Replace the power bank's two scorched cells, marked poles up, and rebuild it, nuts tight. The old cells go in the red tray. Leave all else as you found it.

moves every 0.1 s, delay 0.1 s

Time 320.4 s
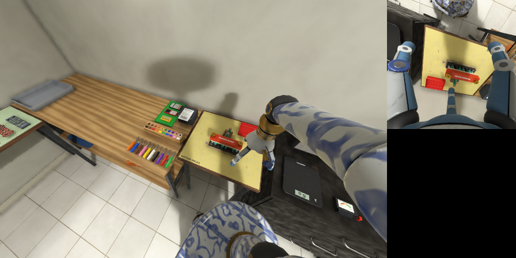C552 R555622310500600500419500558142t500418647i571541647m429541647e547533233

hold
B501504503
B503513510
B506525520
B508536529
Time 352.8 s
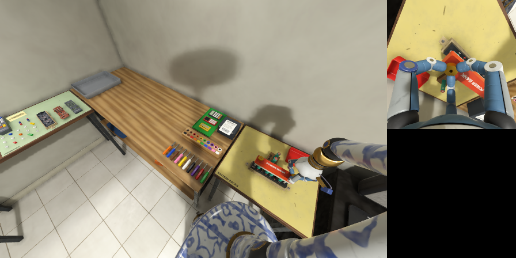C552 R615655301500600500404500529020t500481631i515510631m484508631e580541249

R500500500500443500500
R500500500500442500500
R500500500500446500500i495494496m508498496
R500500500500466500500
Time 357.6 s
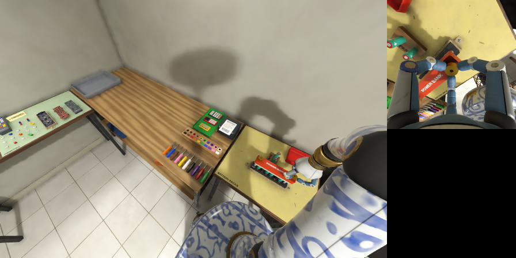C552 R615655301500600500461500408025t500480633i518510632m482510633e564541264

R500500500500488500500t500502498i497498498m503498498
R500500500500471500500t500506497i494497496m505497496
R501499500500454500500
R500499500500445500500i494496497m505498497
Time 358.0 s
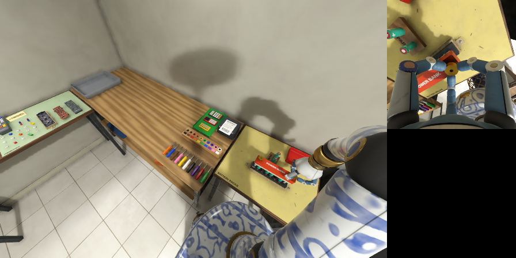C552 R615655301500600500483500401022t500481632i517510632m484508632e564541263

R500499500500442500500i494495496m506498496
R500499500500442500500t500505497i494494495m508497495
R500499500500442500500
R500499500499442500500i494493495
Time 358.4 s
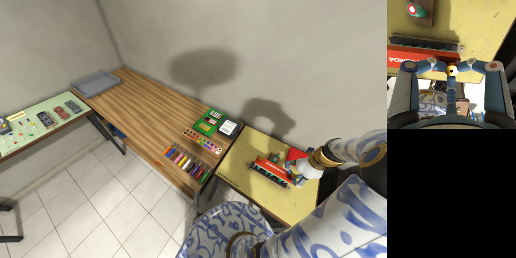C552 R615655301500600500551500414021t500481632i516510632m484508632e567541260

R500499500499442500500
R499499500500442500500
R499499500500443500500
R499499500500442500500
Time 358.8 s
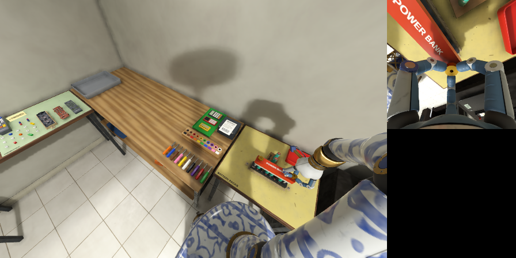C552 R615655301500600500600500491020t500482631i516510631m485508632e569540257

R499499501499442500500
R499499500499443500500
R499499500500443500500
R499499500500442501500
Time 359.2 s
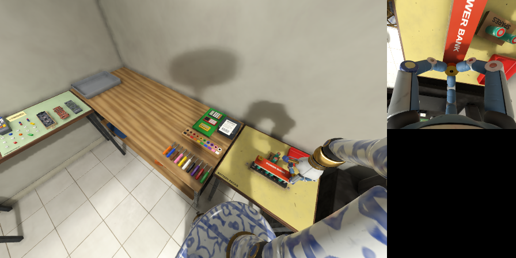C552 R615655301501600500573500568020t500482631i516510631m485508632e572540255

R499499500499442500500
R500500501499442500500
R499499500500442500500
R499499500500442500500
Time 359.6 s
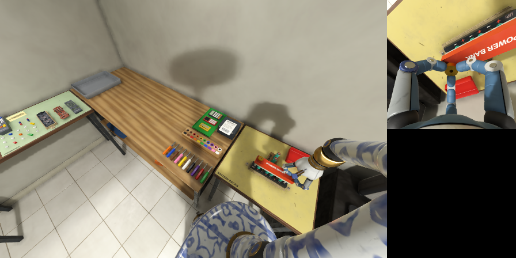C552 R615655301500600500499500600020t500481632i516509631m485508632e575540253

R499499500500442500500
R500500500499443500500
R500500500500443500500e510502491
R500500499500443500500
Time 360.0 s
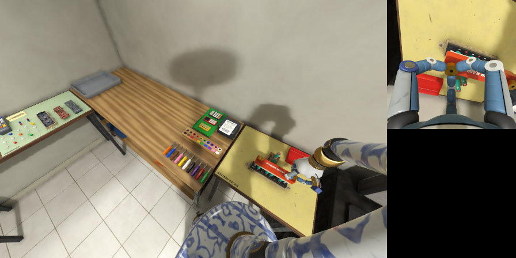C552 R614655301500600500425500566020t500481632i516509631m485508631e577541250

R500500499500443500500
R499500500500442500500
R500499500500442500500
R500499499500442500500
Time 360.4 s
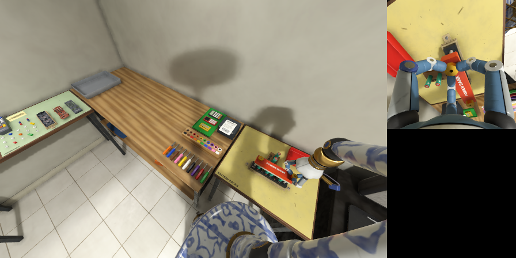C552 R615655301500600500400500499020t500481632i516509631m485508631e581542246

R500499500500447500500
R500500500500466500500
hold
R500500500500498500500
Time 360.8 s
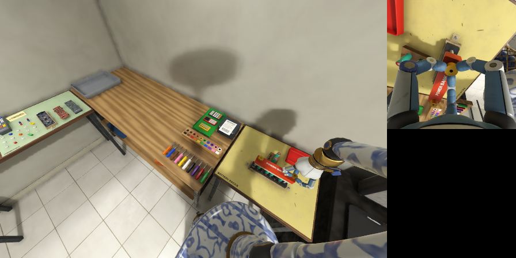C552 R614655301500600500432500427020t500481632i517509631m485508631e585543244

hold
hold
R500498500
R500496500
R500495500
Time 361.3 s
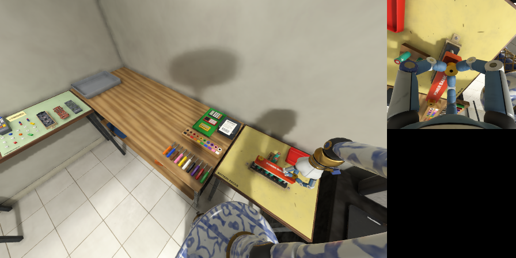C552 R614654301500600500433500425020t500481632i517509631m485508631e585543243

R500496500
R500496500
R500496500
R500497500
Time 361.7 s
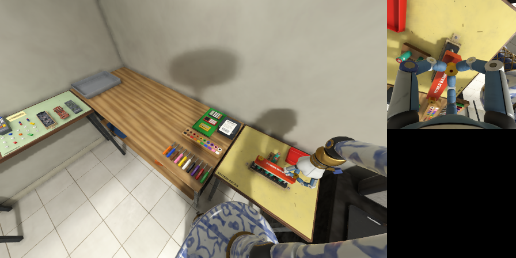C552 R614653301500600500433500425020t500481632i517509631m485508631e584542243

hold
hold
R501497494500508500500m506496496
R502495487500518500500
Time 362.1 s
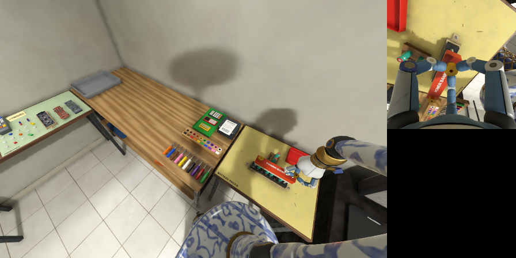C552 R614652301500600500433500426020t500481632i517509631m485508631e583542243

R503496476500530500500
R505499468500539500500
R506501464500545500500
R506502463500548500500
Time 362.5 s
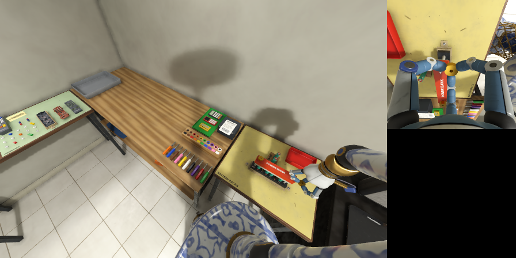C552 R616651290500600500407500464020t500481632i517509631m485508631e578539240

R505507466500549500500
R505512472499548500500
R504520479499548500500
R502526486500548500500
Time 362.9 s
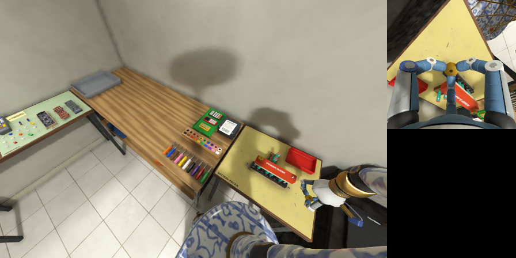C552 R619655277500600500406500534020t500481632i517509631m485508631e573537238

R501532492500549500500
R501536497500549500500
R500539499500548500500
R499537500500544500500
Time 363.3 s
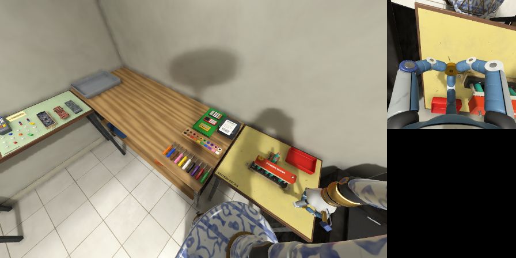C552 R619667274500600500444500583020t500481632i517509631m485508631e581541242

R500529500500534500500
R500521500500523499500
R500513500500511499500
R500508500500504500500
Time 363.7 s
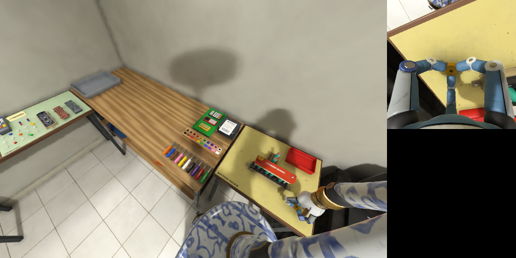C552 R619681274500600500493500600020t500481632i517509631m485508631e588546250

R500504500
hold
hold
hold
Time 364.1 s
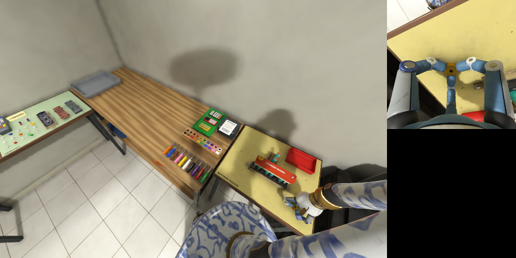C552 R619683274500600500494500600020t500481632i517509631m485508631e590548251

Rt500503499i497497498m503498498
R500500500t500500499i499500500m501500500
Rt500499500i501500500m499500500
R500498500t500498500i501501500m499501500
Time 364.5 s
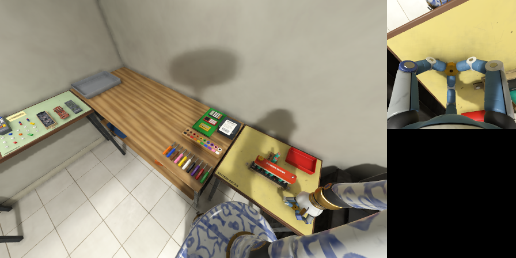C552 R619683274500600500494500600022t500480632i517509632m484508632e590547251

R500493499t500498500i502501500m498501500
R500485499500502500500t500497500i502501500m498502500
R500475500500514500500t500496500i503501500m496502500
R500465501500528500500t500497500i503502500m496503500
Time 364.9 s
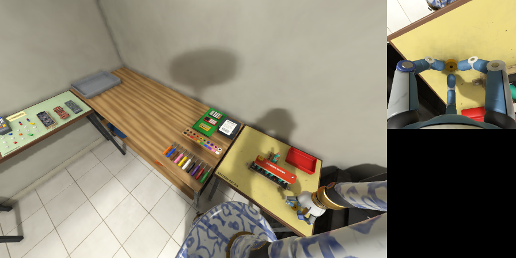C552 R619678274500600500497500600027t500477632i519510632m482510632e588546250

R499457502500541500500
R496454505500548500500i501502501m498502501
R492458511500551500500t500500501
R488465518500551500500
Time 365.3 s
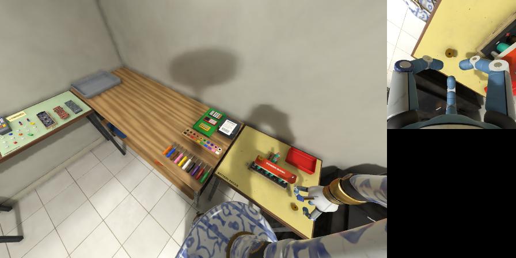C552 R618661276501600500554500584034t500475632i522512632m479512632e574539246

R483475526500552501500
R478484533501552501500
R473492539501551500500
R470497544500551500500
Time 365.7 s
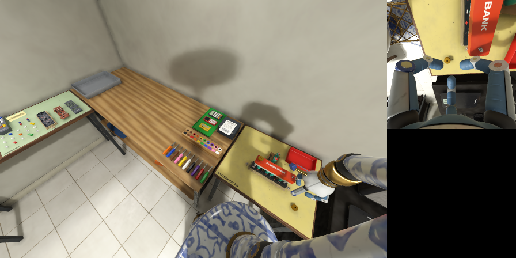C552 R610651287500600500597500525034t500475633i522513633m478512633e564536245

R468500546501552501500
R468501546501552501500
R468500546501552500500
R469500546501551500500
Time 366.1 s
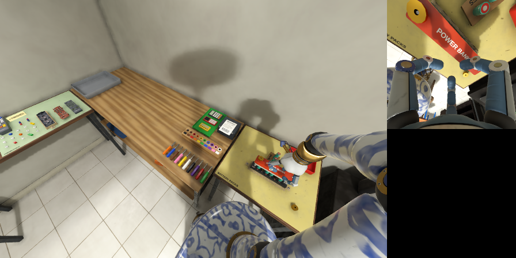C552 R598651303500600500592500461034t500475633i522513633m478512633e561537252

R472500540501545500500
R477499533501538500500
R484499523501527500500
R490500514501516500500
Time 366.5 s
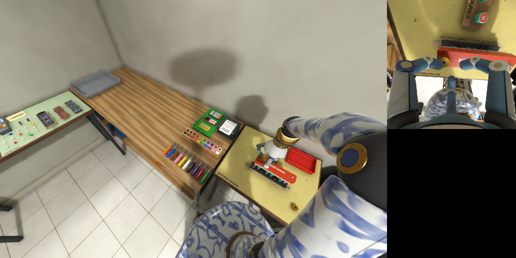C552 R585651321500600499545499411034t500475633i522513633m478512633e558539262

R496500506501507500500
hold
hold
hold
hold
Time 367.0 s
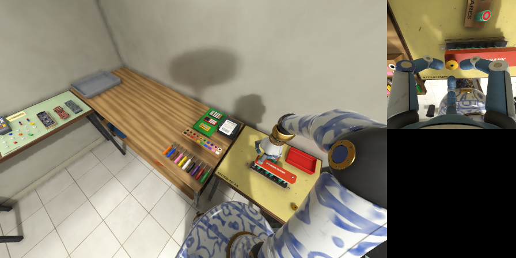C552 R584651324500600500536500407034t500475633i522513633m478512633e557540264

R500505499
R500511499500501500500
R500512499
R500509499
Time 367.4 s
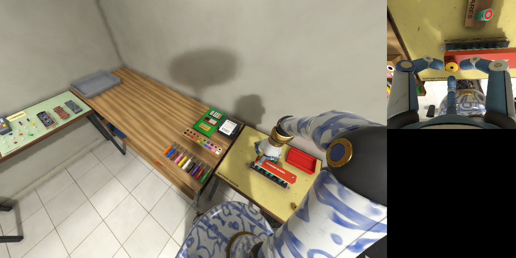C552 R584654324500600500535500406034t500475633i522513633m478512633e558541265

R500505499
hold
hold
hold
R500500500500499500500t500506500i496497500m504497500
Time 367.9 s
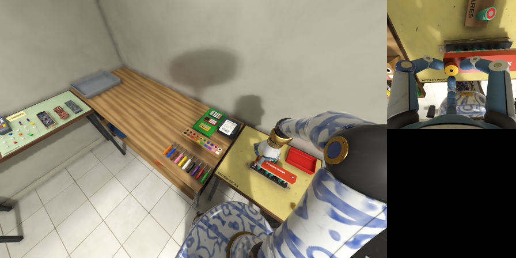C552 R584656323500600500535500406034t500475633i522513633m478512633e558541266

R500500500500498500500
R500500500500498500500i496497500m505497500
R500499500500498500500t500503500i495497500m505498500
R500499500500498500500t500498500m505498500
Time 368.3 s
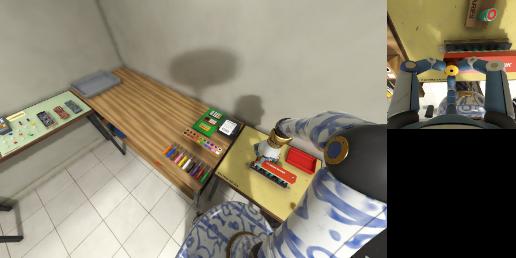C552 R584656323500600500537500407024t500480633i518510633m483510633e558541266

R500500500500498500500t500499499i499499499m501500499
R500500500500497500500t500508494i488493491m512493491
R500500500500496500500t500517489i478488481m521488481
R500500500500492500500t500521484i473484473m527485473
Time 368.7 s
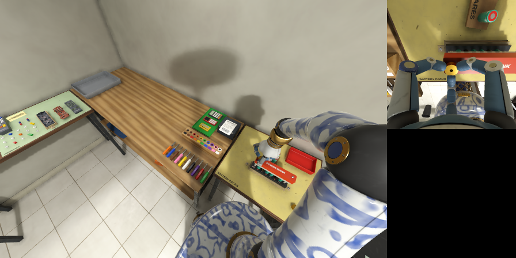C552 R584656323500600500540500408022t500480632i517509633m484509632e558541266

R500499500500488500500t500519487i475485477m525487477
R500499500500483500500t500515490i479487482m522489482
R500499500500479500500t500514491i481487484m520490484
R500499500500475500500
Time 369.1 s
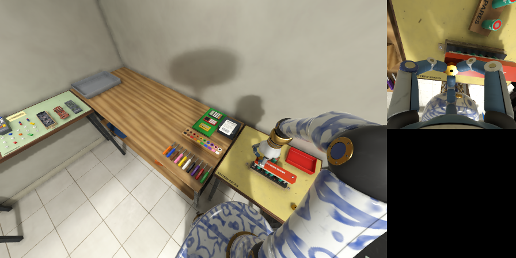C552 R584656323500600500558500418020t500482631i516510632m484508632e559541266

R500499500500473500500e508500497
R500499500500472500500
R500499500500471500500
R499499500500471500500
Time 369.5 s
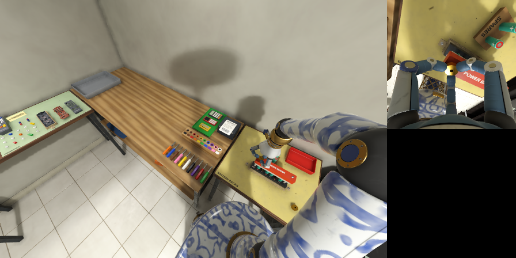C552 R584656323500600500585500447020t500481632i516510632m485508632e562541264

R499499500499473500500
R499499500499483500500
Rt500516490i478486481m523489481
Rt500518487i476485477m525488477
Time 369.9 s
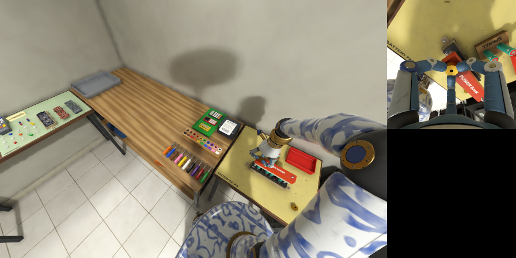C552 R584656323500600500597500476020t500482632i516510632m485508632e563541264

Rt500519485i474483474m527486474
R500499500500499500500t500518487i476484477m526487477
R500499500500491500500t500515489i479486481m523489481
R500499500500481500500t500513491i481487484m520490484
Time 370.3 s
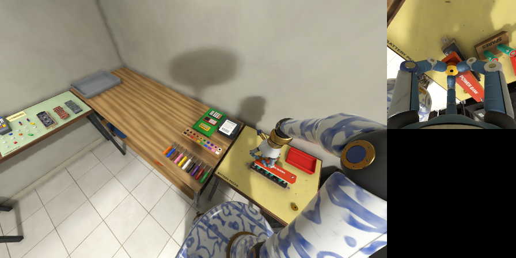C552 R584656323500600500597500478020t500482632i516510632m485508632e563541264

R499499500500471500500t500512492i483488486m519492486
R499499500500464500500t500511493i484489487m518492487
R499500500500455500500t500509494i486490489m515494489
R499500501500447500500m516493489
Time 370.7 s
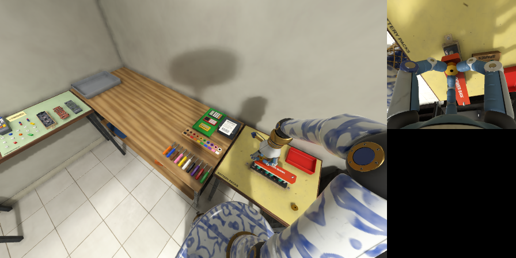C552 R584656323500600500599500514020t500482632i516510632m485509632e565541263

R499500501499443500500m516494489
R499500500499442500500m515494490
R499500500500442500500
R499500500500442500500t500508495i487490490
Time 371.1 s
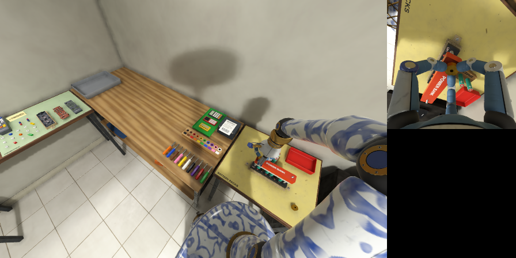C552 R584656323500600500551500586020t500482632i516510632m485509632e568542262

R499500500500442500500
R499500500500442500500
R499500500500442499500
R499500500499442499500e515504495
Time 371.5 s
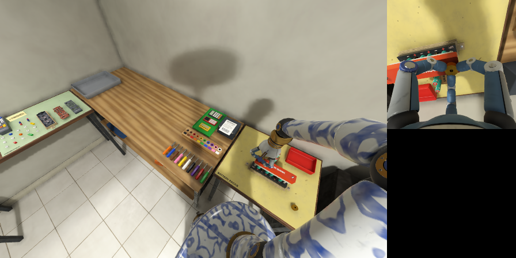C552 R584656324500600501470499595020t500481632i516510632m485508632e572542260

R499500500499442500500
R499500500500442500500
R499500499500442500500
R499500499500442500500
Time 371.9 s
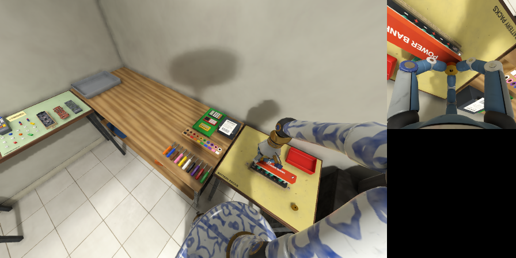C552 R584656324500600500409500541020t500481632i516509632m485508632e578544259

R500500500500442500500
R500500500500442500500
R500500500500443500500
R500500500500443500500
